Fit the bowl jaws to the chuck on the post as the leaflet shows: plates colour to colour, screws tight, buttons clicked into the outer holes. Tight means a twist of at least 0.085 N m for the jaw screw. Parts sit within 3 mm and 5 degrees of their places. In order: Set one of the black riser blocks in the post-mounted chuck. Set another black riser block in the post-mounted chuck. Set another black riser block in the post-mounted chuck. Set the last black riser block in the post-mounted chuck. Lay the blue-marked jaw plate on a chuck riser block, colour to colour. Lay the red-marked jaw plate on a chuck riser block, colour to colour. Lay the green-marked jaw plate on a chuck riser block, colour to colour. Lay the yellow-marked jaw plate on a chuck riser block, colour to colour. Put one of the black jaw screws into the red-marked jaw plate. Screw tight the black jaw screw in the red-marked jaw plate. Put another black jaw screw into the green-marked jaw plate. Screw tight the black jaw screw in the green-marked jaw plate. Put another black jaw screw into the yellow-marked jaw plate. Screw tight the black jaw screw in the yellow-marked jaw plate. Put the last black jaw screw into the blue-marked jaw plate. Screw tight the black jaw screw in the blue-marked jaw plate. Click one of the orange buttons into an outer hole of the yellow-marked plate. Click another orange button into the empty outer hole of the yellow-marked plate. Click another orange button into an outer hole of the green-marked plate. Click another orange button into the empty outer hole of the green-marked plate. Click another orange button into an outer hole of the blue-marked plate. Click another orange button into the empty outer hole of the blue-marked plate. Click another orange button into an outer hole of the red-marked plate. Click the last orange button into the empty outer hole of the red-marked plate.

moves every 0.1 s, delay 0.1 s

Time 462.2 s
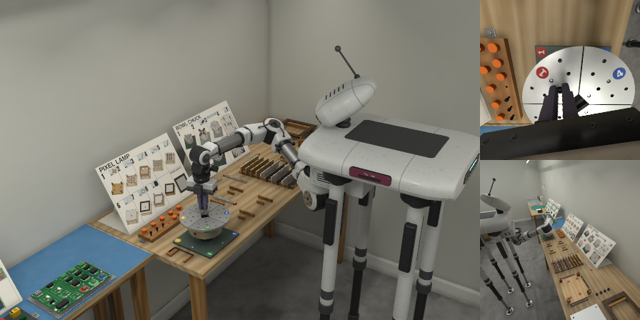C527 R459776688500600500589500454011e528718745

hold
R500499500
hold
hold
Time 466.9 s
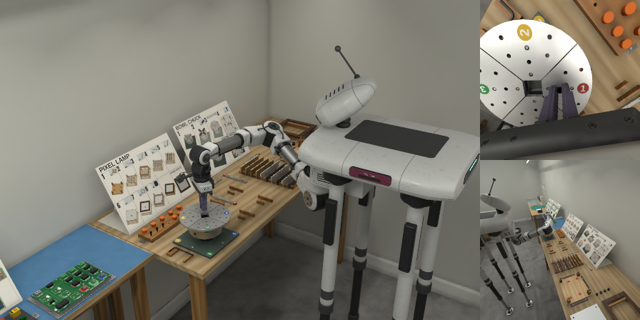C527 R459776688500600499482501598009e527723747

R499500500501563500500e500498499
R499500500501563500500e498502500
R499499500500563500500e500500500
R499499500500563500500e499502500
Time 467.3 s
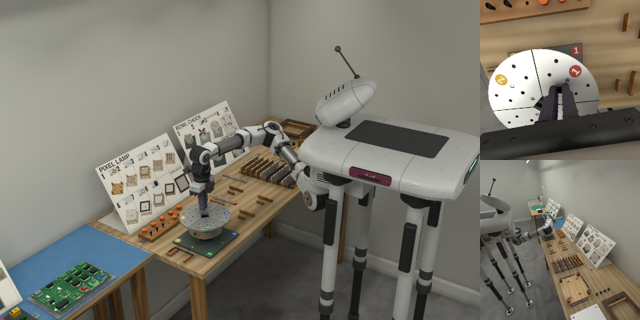C527 R459776688500600500566500575009e526723747

R499499500500563500500e500500500
R499499500500563500500
R499499500500564500500e502490497
R499499500500560500510e500498499
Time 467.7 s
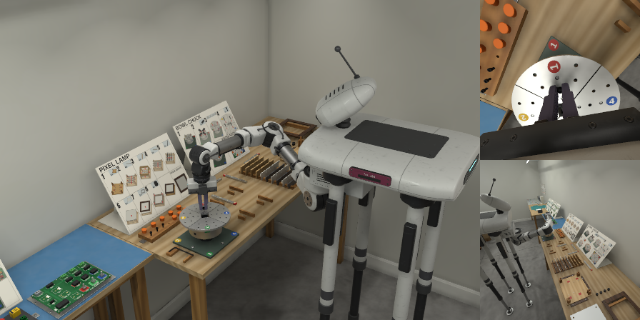C527 R459776688500600499600500496009e527721746

R499499500500538500508
R499499500501515500500
hold
hold
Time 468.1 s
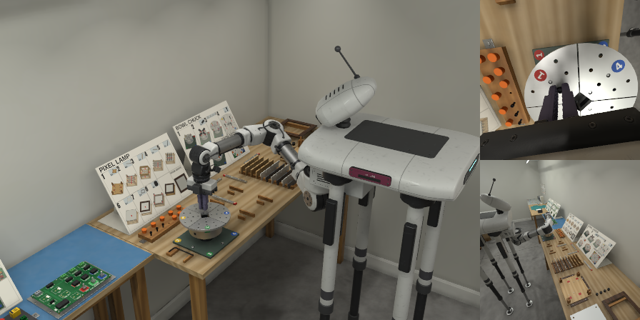C527 R459776688500600500587500451018e527721746

hold
hold
hold
R501500500500475500500
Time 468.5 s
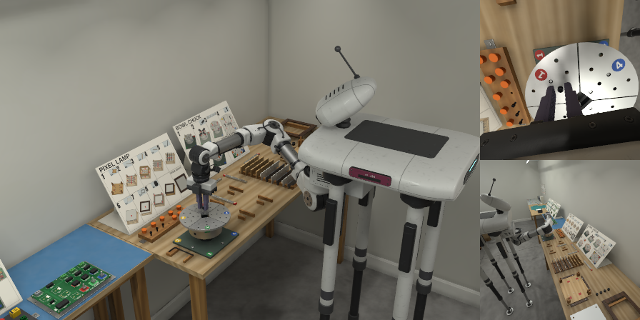C527 R459776688500600500588500452017e527721746

R501500500500450500500
R500501500499438500500e493523505
R500501500500437500500
R500501500500437500500
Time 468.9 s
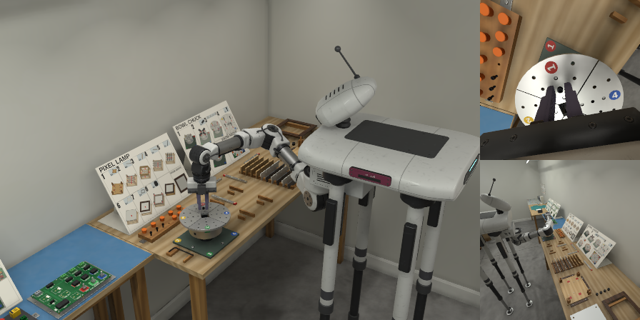C527 R459776688500600500596500528017e525728748

R500500500500437500500e493520502
R500500500500437500500e497509501
R500500500500437500500e499502500
R500500500500437500500
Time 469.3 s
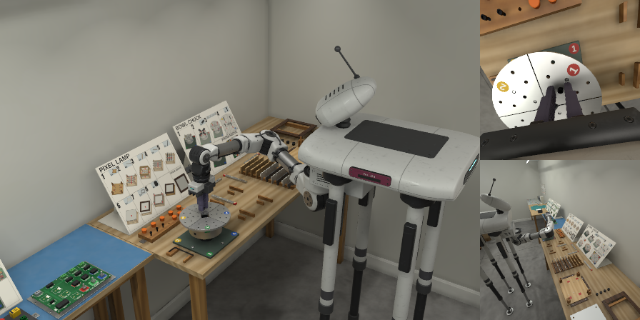C527 R459776688500600500538500592017e524733748

R500500500500437500500e501498500
R500500500500437500500
R500499500500437500500e502495500
R500500499499437500500e500500500
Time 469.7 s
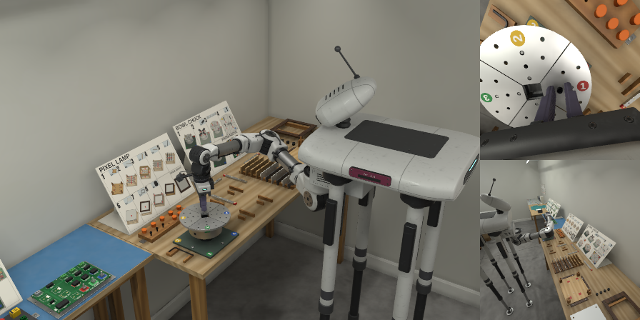C527 R459776688500600500462500593017e523733748

R500500500500437500500
R500500500500437500500e501498500
R500500500500437500500
R500500500500437500500e500500500
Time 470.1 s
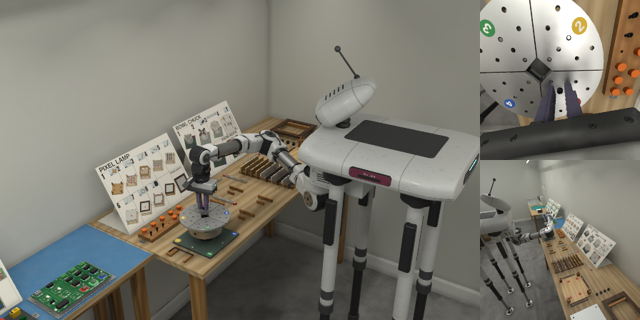C527 R459775688500600500402500517017e523733748

R500501500500437500500e500500500
R500500500500437500500
R500499500500437500500e501497500
R500500500500437500500e501498500
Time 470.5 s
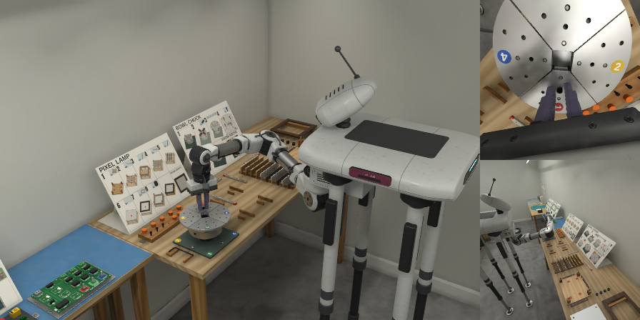C527 R459776688500600500425500434017e523733748

R500500501500441500483
R500501500499462500500
R500500500500485500500
hold
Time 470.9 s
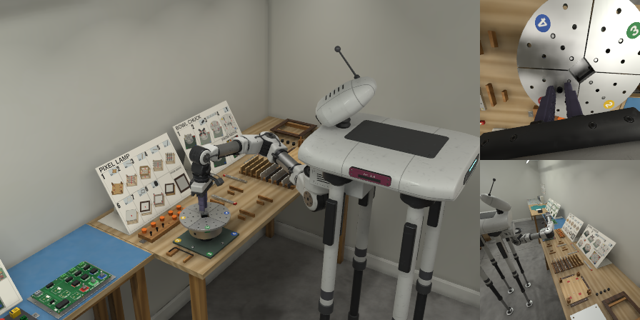C527 R459776688500600500472499404017e523735749

hold
hold
R500500500500504500500
R499500500500524500500
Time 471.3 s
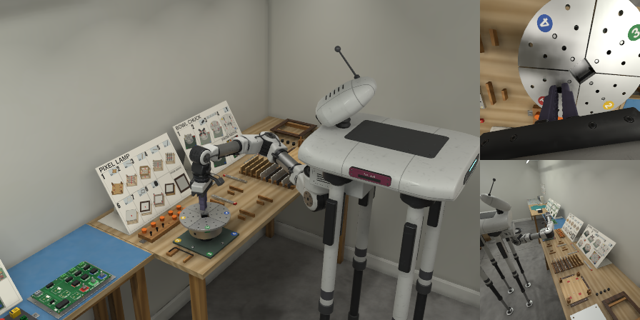C527 R459776688499600500470500405008e523735748

R499500500500547500500
R499500500500561500500
R499500500500564500500
R499500500500563500500
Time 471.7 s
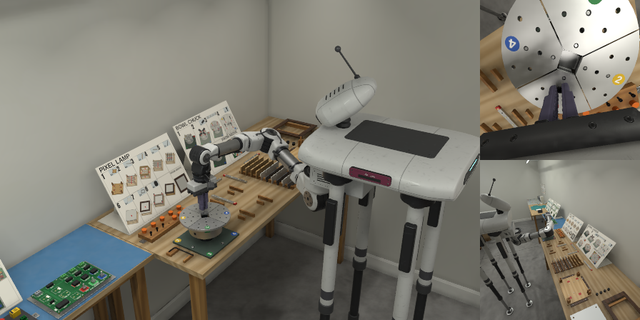C527 R459776688500600500413500452008e525729748

R499500500500563500500e507477495
R499500500500563500500e504488498
R499500500500563500500e502494499
R499500500500563500500e501498500
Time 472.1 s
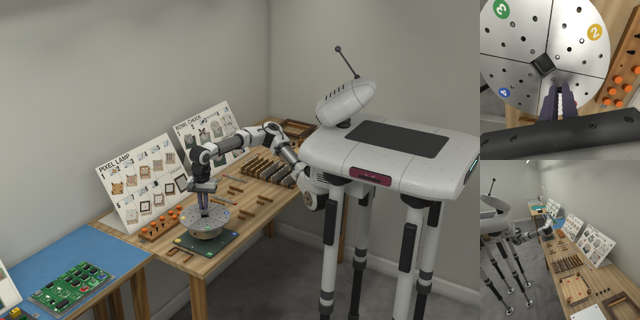C527 R459776688500600500407500538008e526723747

R499500500500563500500e501499500
R499500500500563500500e500501500
R499500500500563500500e499501500
R499500500500563500500e499501500
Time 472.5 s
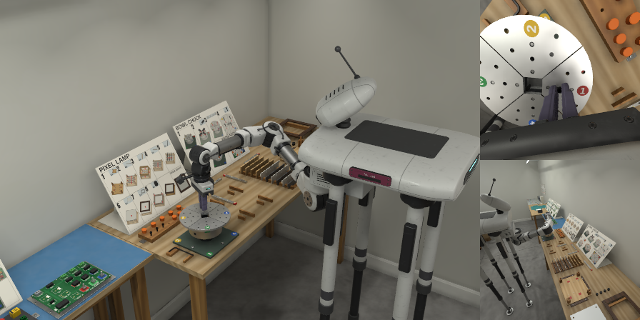C527 R459776688500600499472501596008e527723747

R499500500501563500500e499501500
R499499500501563500500e500497499
R499499500500563500500e500500500
R499499500500563500500e501498500
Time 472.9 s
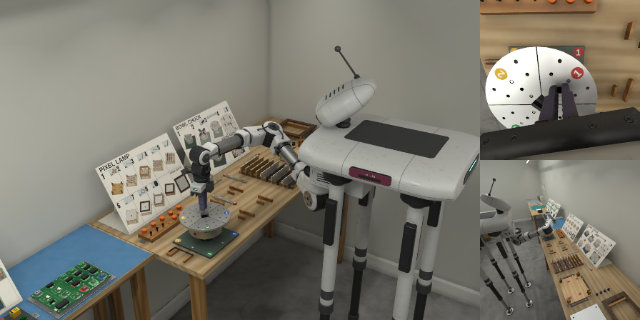C527 R459776688500600500557500582008e526723747

R499499500500563500500e499502500
R499499500500563500500e501497499
R499499500500563500500e499501500
R499499500501564500500e500497499
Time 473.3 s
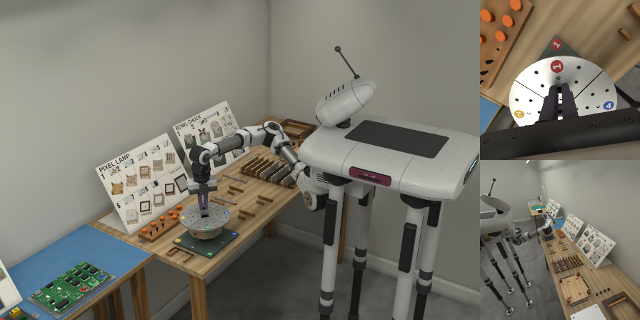C527 R459776688500600499598500518008e527723747

R499499500501559500510
R499499500500538500509
R499499500500515501500
R499499500500503500500
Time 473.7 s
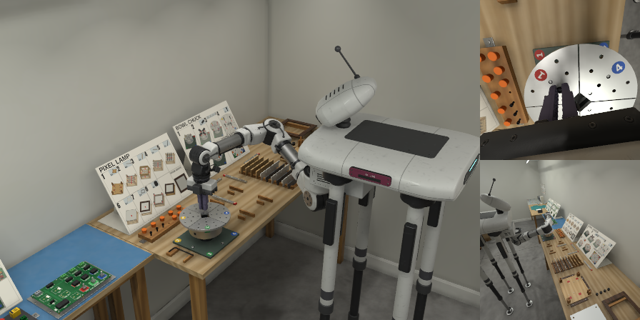C527 R459776688500600500588500452008e528720746

hold
hold
hold
hold
R500500500500475500500
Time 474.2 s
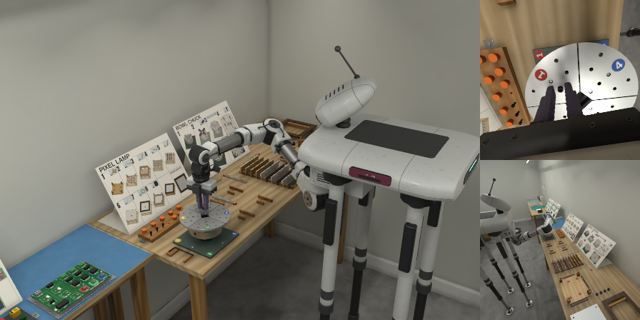C527 R459776688500600500588500452017e527720745

R500500500500450500500
R500500500500438500500e494523506
R500500500500437500500
R500501500500437500500
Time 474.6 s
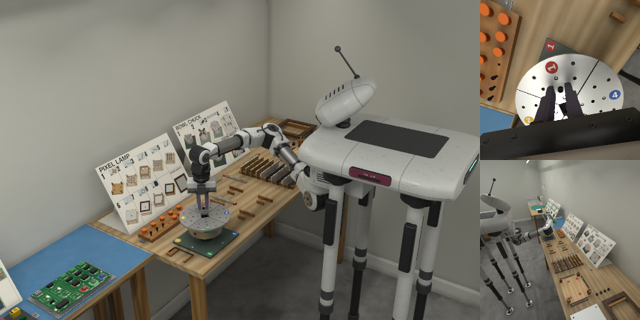C527 R459776688500600500596500528017e525727747

R500501500500437500500
R500500499500437500500
R501500500500437500500e499505501
R500500500500437500500
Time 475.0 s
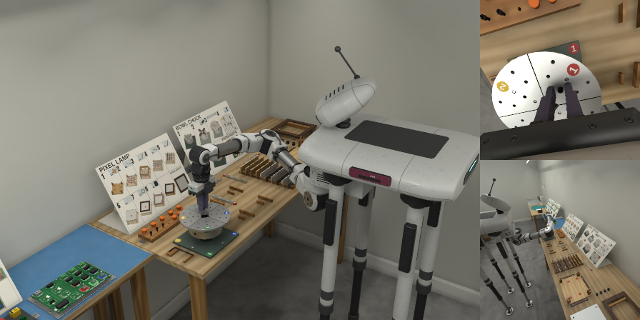C527 R459776688500600500538500592017e523733748

R500500500500437500500e501500501
R500500500499437500500e501498500
R500500500499437500500
R500500500500437500500e501498500
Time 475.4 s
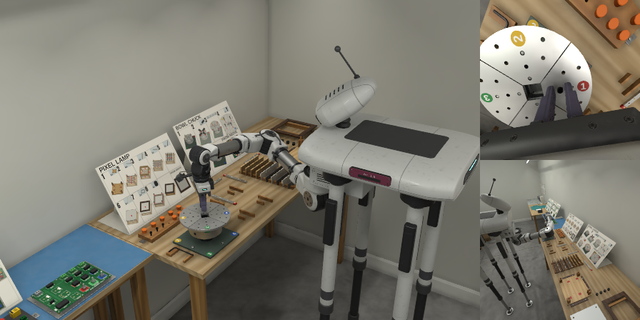C527 R459776688500600500452500588017e523733748

R500500500500437500500
R500499500500437500500e500499500
R500500500499437500500e501498500
R500500500500437500500
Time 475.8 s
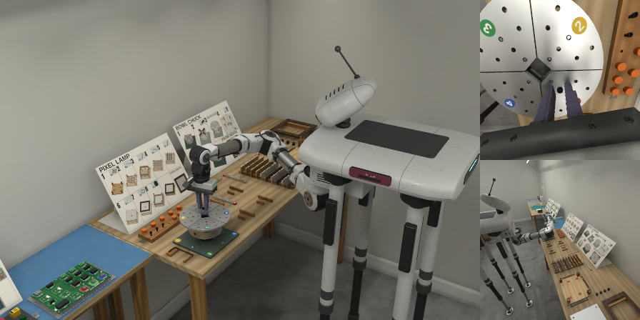C527 R459776688500600500402500517017e523733748

R500500500500437500500e501498500
R500500500500437500500
R500500500500437500500e500500500
R500500499500437500500e501498500
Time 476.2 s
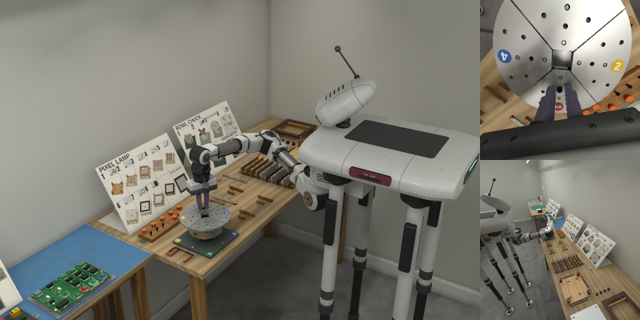C527 R459776688500600500425500434017e523733748

R500500500500441500483
R500500500500462500500
R500501500500484500500
R500500500500497500500
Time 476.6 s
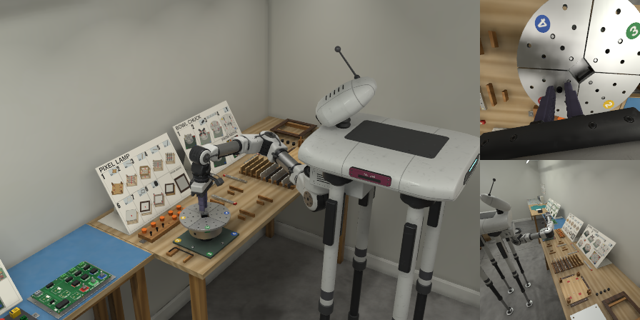C527 R459776688500600500472500404009e523734748

hold
hold
R500500500500505500500
R500500500500525500500
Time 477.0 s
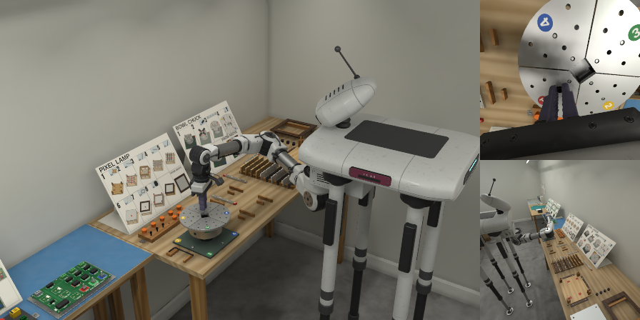C527 R459776688500600500470500405009e523734748

R500500500500548500500
R500500499500560500500e506481498
R500500499500562500500
R500499500500563500500
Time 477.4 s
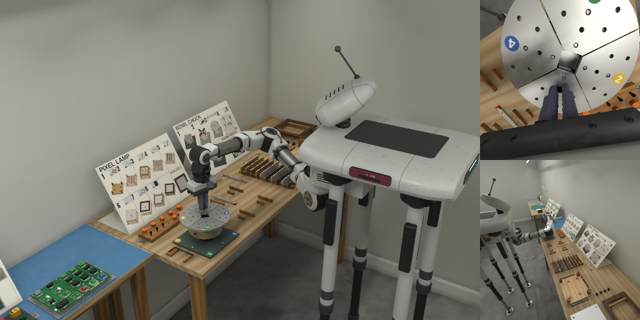C527 R459776688500600500413500451009e525727747

R500499500500563500500
R500499499500563500500e502493498
R499499499500563500500
R499499499500563500500e499502500
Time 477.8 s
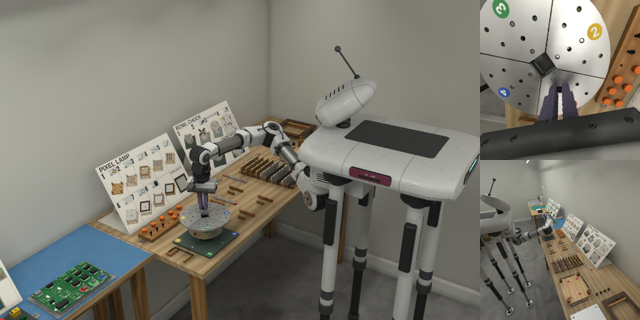C527 R459776688500600500407500538009e527723746

R499499499500563501500e500499500
R499499499500563501500e499505502
R499499500500563501500
R499499500500563500500e499503501
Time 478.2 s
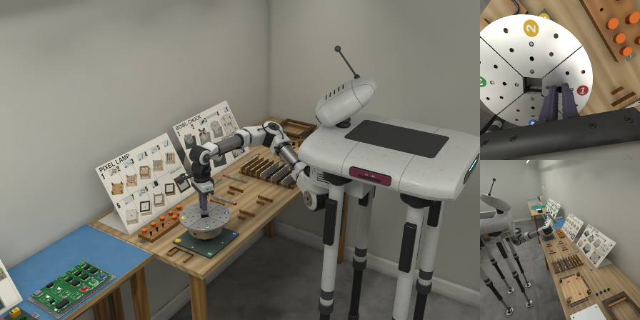C527 R459776688500600500472500596009e527723747

R499499500500563500500e500500500
R499499500500563500500e499502500
R499499500500563500500e501497499
R499499500500563500500e499502500
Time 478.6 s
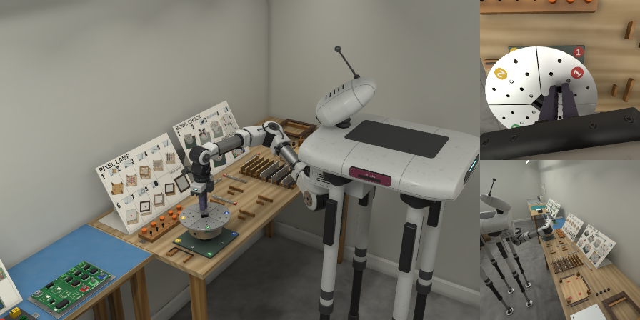C527 R459776688500600499557500582009e527723747

R499499500501563500500e499499499
R499499500501563500500e498503500
R499499500501563500500e500499500
R499499500500563500500
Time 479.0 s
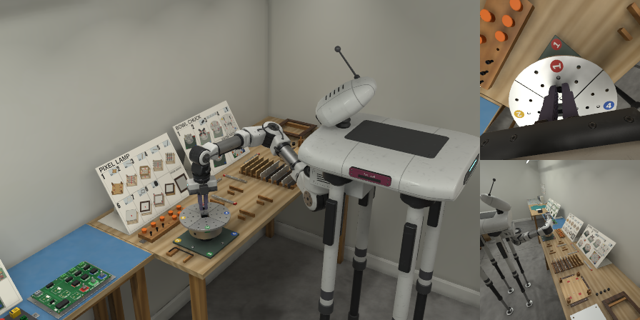C527 R459776688500600500600500507009e526723747

R499499500500559500510
R499499500500539500508
hold
hold
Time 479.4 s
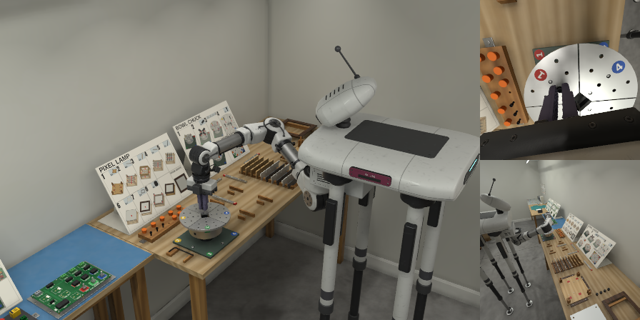C527 R459776688500600499588500452018e528718745

hold
hold
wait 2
R501500500500475500500
R501500500500451500500e495520506
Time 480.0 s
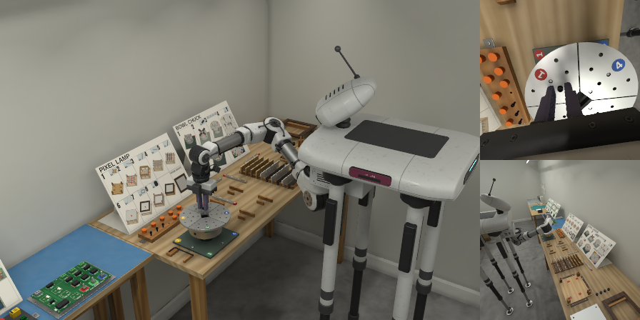C527 R459776688500600500589500454017e528719745

R500500500500438500500
R499500500500437500500
R500500500500437500500
R500500500500437500500e494521504
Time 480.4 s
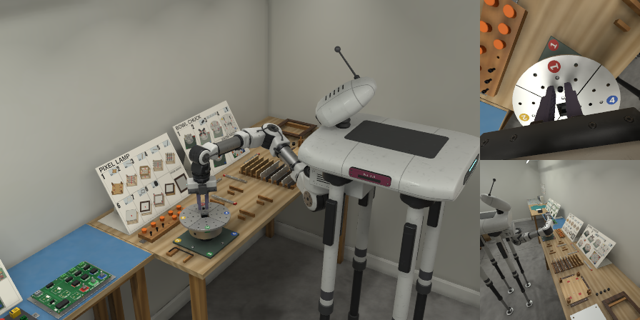C527 R459775688500600500592500538017e525728747

R500501500500437500500
R500501500500437500500e497509501
R500500500500437501500e500500500
R500499500500437500500
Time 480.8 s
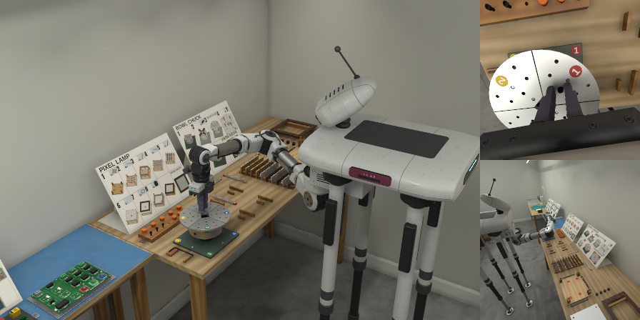C527 R459776688500600500528500596017e523732748

R500500500500437500500e501498500
R500501500500437500500
R501500500500437500500e501498500
R500500499499437500500e501498500
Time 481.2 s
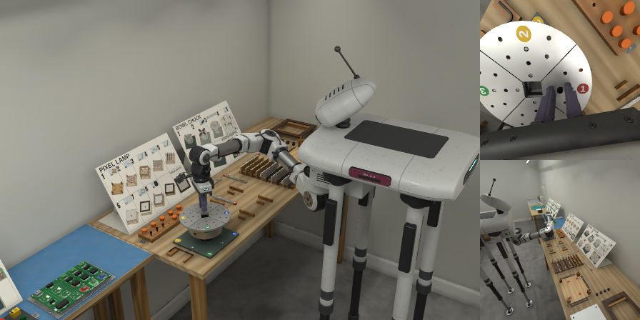C527 R459776688500600500442500582017e523733748

R500500500500437500500
R500500500500437500500e500499500
R500500500500437500500
R500499500500437500500e500500500
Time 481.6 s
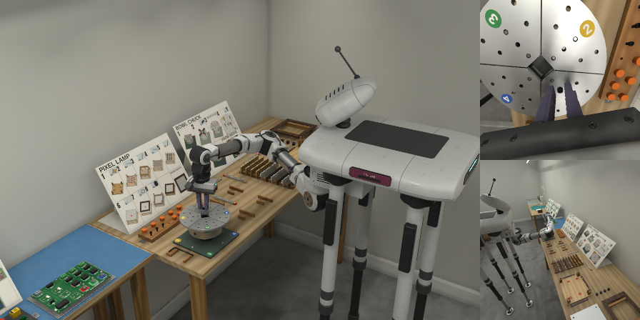C527 R459776688500600500400500506017e523733748

R500500500500437500500e501498500
R500500501500437500500
R500500500500437500500e501498500
R500500500500441500483e500497499
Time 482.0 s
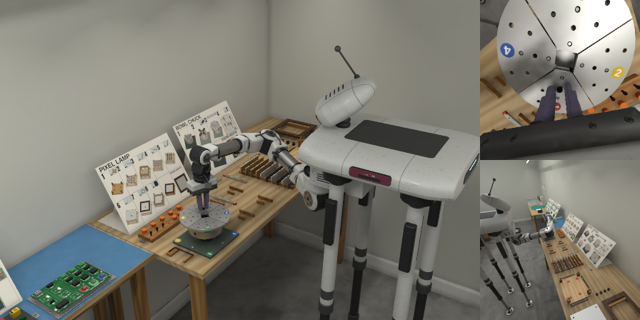C527 R459775688499600500433499426017e523733748

R500500500500462500500
R500500500500485500500
hold
hold
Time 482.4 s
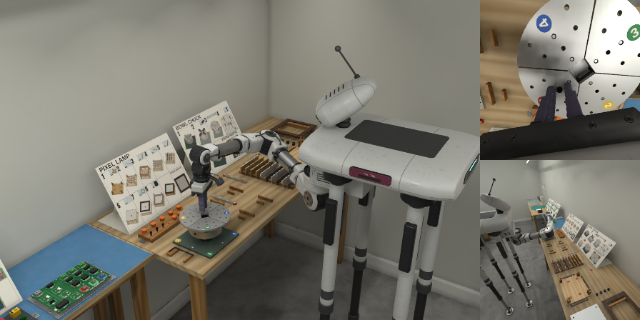C527 R459776688499600500472500404014e523733748

hold
R500500499500504500500
R500500499500525500500
R500500500500547500500
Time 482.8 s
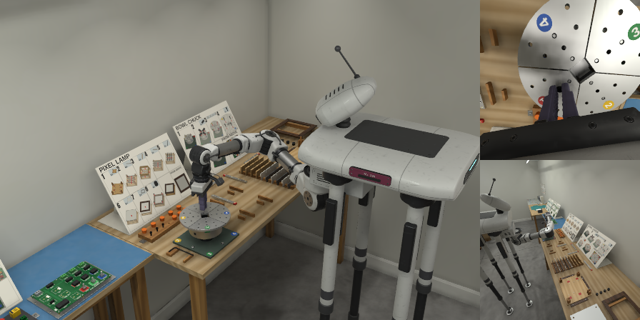C527 R459776688499600500467500406009e524732748

R500500500500560500500
R500499500500563500500e507478496
R500499499500563500500
R500499499500563500500e503491498
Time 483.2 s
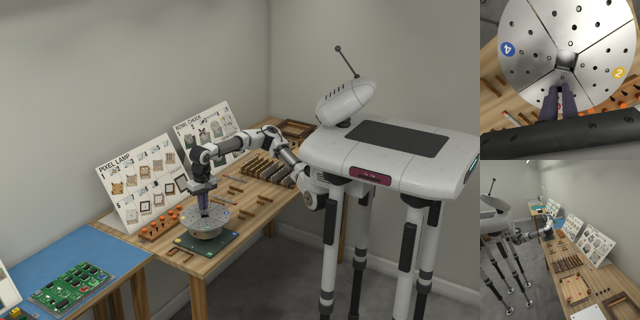C527 R459776688500600500408500462009e526724747

R499499499500563500500
R499499499500563500500e500500500
R499499499500563500500e500500500
R499499499500563501500e499504501
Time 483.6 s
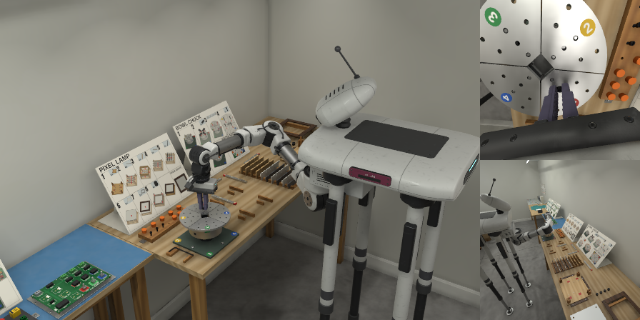C527 R459776688500600500412500548009e526723746

R499499499500563501500e500501501
R499499499500563501500e499503501
R499499500500563501500e500500500
R499499500500563500500e501497499
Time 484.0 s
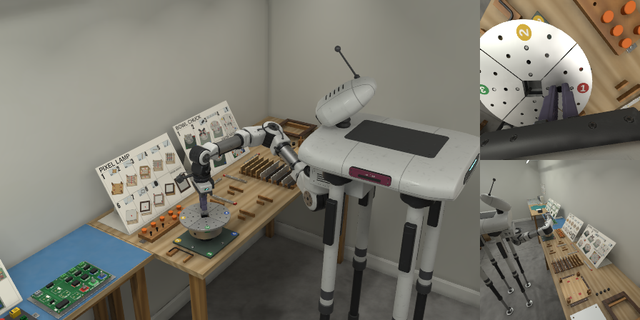C527 R459776688500600500483500599009e526724747

R499499500500563500500e500500500
R500499500500563500500e500499500
R500499499500563500500e499501500
R500499499500563500500e501495498
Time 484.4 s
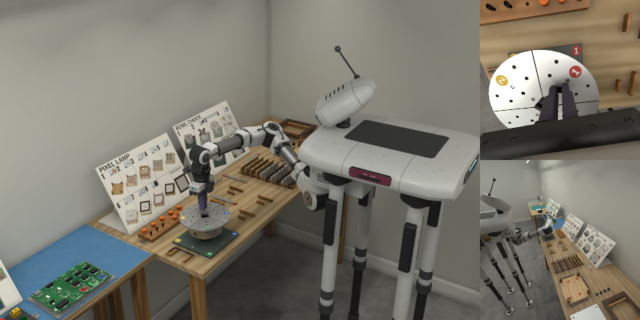C527 R459776688500600500566500575008e527723747

R500500499500564500500e500501500
R500500499500564500500e501497499
R499500500500564500500
R499500500500559500510e503487496
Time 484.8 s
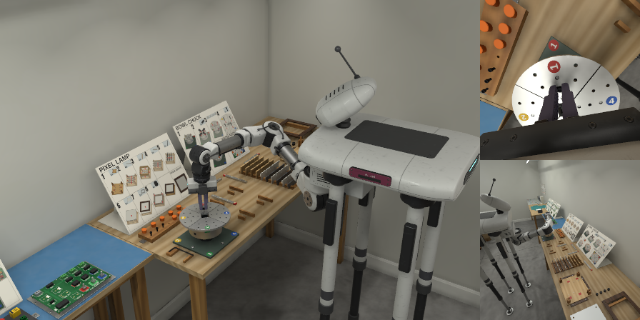C527 R459776688500600500600500495008e527720746

R499500500500539500509
hold
hold
hold
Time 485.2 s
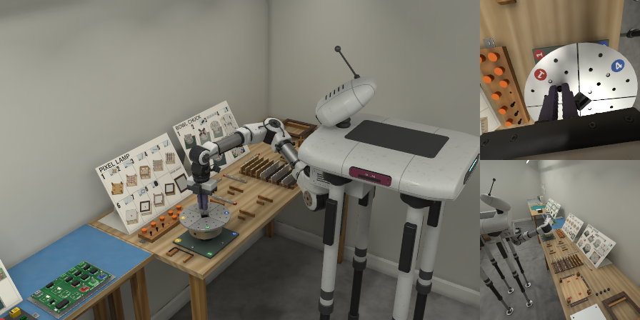C527 R459776688500600500588500452014e528719745

hold
hold
hold
R500490500
R500481500500499500500e501496498
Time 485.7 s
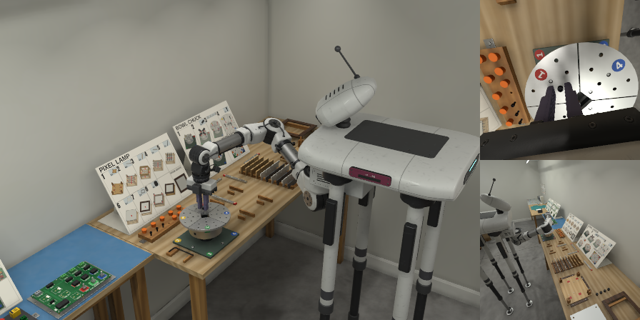C527 R459774688500600500588500452017e528718745

R497479501500494500500
R494483501500488500500
R490488501500480500500
R486492501500472500500
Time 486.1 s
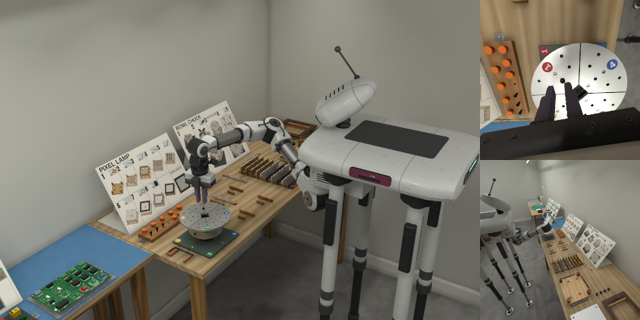C527 R456767688500600500594500467017e526718744

R482497502500464500500
R478499502500457500500
R476501503500452500500
R475501503500449500500
